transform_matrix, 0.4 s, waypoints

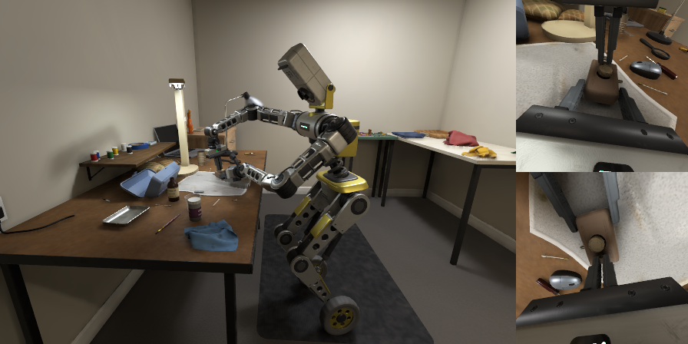R 498 -278 58, -17 -6 -98, 88 45 -18, 5. L 463 -219 32, 43 -84 -34, -89 -46 0, 60. Base. Camera 550 1095 424, -19 -94 -28, -98 20 0
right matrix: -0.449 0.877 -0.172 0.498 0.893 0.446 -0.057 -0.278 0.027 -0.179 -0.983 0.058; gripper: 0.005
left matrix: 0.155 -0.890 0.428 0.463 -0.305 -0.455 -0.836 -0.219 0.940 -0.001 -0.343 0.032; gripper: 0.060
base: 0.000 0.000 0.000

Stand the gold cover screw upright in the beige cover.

right matrix: -0.448 0.877 -0.171 0.498 0.893 0.446 -0.056 -0.278 0.026 -0.178 -0.984 0.052; gripper: 0.000
left gripper: 0.045
